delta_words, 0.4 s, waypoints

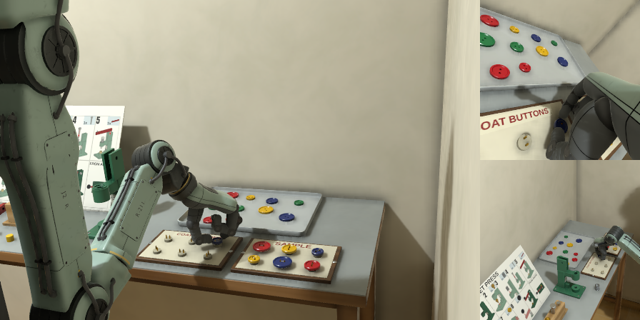R -90 550 1068, 1 100 1, 92 -1 39, 10, tips 23 36 129, 24 75 130, 8 54 76, -14 52 67. Base. Camera 568, -2 32 95, 100 7 0

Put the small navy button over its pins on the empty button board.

R down 3 close 10t500506497i501494497m500500500r500500500 B500500500
